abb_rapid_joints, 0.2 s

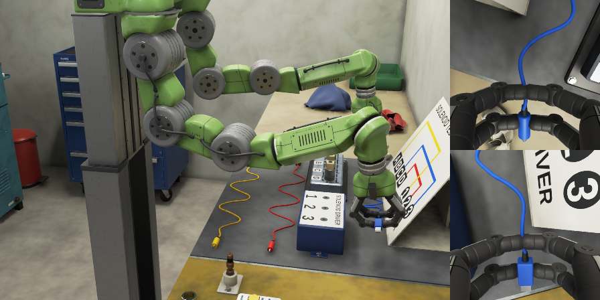R joints 7 10 51 50 53 -125 46, 622 -227 68, 20 13 -97, 97 -13 18, 0, tips 18 -6 129, 18 3 129, -18 14 129, -18 -14 129. L joints 10 12 69 23 37 -118 43, 623 300 88, 14 7 -99, -96 -23 -15, 0, tips 18 5 128, 18 -4 128, -18 -12 128, -18 11 127. Torso joints 748. Base. Camera 484 -1344 682, -19 91 -37, 98 20 -1
T_ROB_R: MoveAbsJ [7.1,10.2,51.4,49.5,52.5,-124.9,46.0], vmax, fine, tool0;
T_ROB_R: g_MoveTo 0.0;
T_ROB_R: Set_thumb [17.9,-6.2,128.8];
T_ROB_R: Set_index [18.4,2.9,128.9];
T_ROB_R: Set_middle [-18.4,14.2,129.5];
T_ROB_R: Set_ring [-18.4,-13.9,129.4];
T_ROB_L: MoveAbsJ [9.6,12.4,69.1,22.7,37.1,-117.7,43.1], vmax, fine, tool0;
T_ROB_L: g_MoveTo 0.0;
T_ROB_L: Set_thumb [18.5,5.4,128.4];
T_ROB_L: Set_index [18.4,-3.5,128.3];
T_ROB_L: Set_middle [-18.4,-11.5,128.0];
T_ROB_L: Set_ring [-18.4,10.9,127.4];
Set_torso [748.5];
Set_base [0.0,0.0,0.0];

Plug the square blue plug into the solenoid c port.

T_ROB_R: MoveAbsJ [6.1,1.9,54.9,59.8,54.6,-114.5,46.3], vmax, fine, tool0;
T_ROB_R: g_MoveTo 0.3;
T_ROB_R: Set_thumb [18.3,13.9,112.1];
T_ROB_R: Set_index [18.4,-26.8,99.4];
T_ROB_R: Set_middle [-18.4,-17.9,101.7];
T_ROB_R: Set_ring [-18.4,18.1,101.7];
T_ROB_L: MoveAbsJ [12.1,9.2,75.6,26.0,35.1,-116.5,50.1], vmax, fine, tool0;
T_ROB_L: Set_thumb [18.4,-14.5,112.1];
T_ROB_L: Set_index [18.4,26.9,100.9];
T_ROB_L: Set_middle [-18.4,19.0,103.3];
T_ROB_L: Set_ring [-18.4,-20.1,103.4];
Set_base [-0.2,0.0,0.0];
